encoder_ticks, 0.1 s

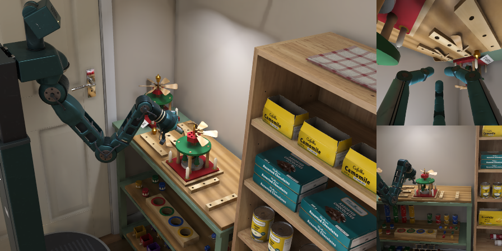R joints 27 27 123 4 -102 -107, 561 -126 152, 66 41 -63, -30 91 29, 27, tips 0 -22 153, 18 11 152, -19 11 152. Torso joints 543. Base. Camera -423 -1644 1193, 50 71 -50, 83 -55 4
2355,2353,3451,2098,886,828,27,0,-22,153,18,11,152,-19,11,152,543,0,0,2048

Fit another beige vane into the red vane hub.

2173,2355,3376,1831,942,813,27,0,-22,153,18,11,151,-19,11,152,543,0,0,2048
